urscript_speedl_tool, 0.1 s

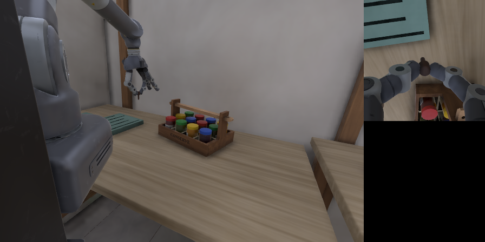R -219 171 933, 6 100 8, 67 -10 73, 10, tips 0 -17 175, 30 97 176, 0 16 177, -30 103 173. Base. Camera 364, 2 33 94, 100 -5 0

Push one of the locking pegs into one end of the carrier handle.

speedl(in_tool([-0.186, 0.133, -0.025, 0.00, 0.00, 0.00]), a=5)
rq_move(255)
set_thumb([0.000, 0.000, 0.000])
set_index([0.000, 0.000, 0.000])
set_middle([0.000, 0.000, 0.000])
set_ring([0.000, 0.000, 0.000])
set_base([0.000, 0.000, 0.00])
